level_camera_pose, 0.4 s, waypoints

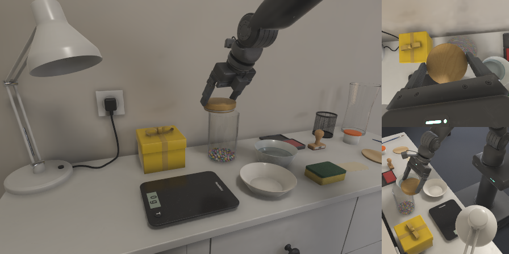R 86 151 677, -29 82 50, 86 0 50, 98. Camera 372, 0 33 94, 100 -1 0
R521538419471582550586500550098

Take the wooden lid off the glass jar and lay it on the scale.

R509544391466582546580500559088
